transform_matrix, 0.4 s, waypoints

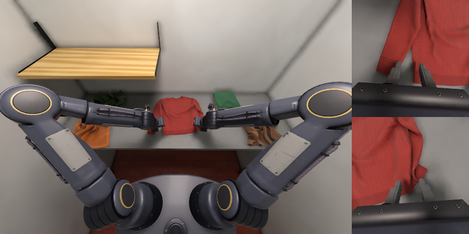R 457 -146 861, 47 8 -88, -13 -98 -16, 39. L 453 109 862, 47 -10 -88, 12 -98 17, 39. Base. Head 0 52. Camera 48 0 1469, 61 0 -79, 0 -100 0
right matrix: 0.874 -0.129 0.469 0.457 -0.190 -0.978 0.085 -0.146 0.448 -0.163 -0.879 0.861; gripper: 0.039
left matrix: 0.875 0.123 0.468 0.453 0.188 -0.978 -0.095 0.109 0.446 0.171 -0.879 0.862; gripper: 0.039
base: 0.000 0.000 0.000
head: 0.000 0.908

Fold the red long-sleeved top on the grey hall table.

right matrix: 0.908 -0.001 0.420 0.427 0.001 -1.000 -0.004 -0.144 0.420 0.003 -0.908 0.864
left matrix: 0.907 -0.004 0.421 0.419 -0.003 -1.000 -0.004 0.097 0.421 0.002 -0.907 0.864
head: 0.002 0.906
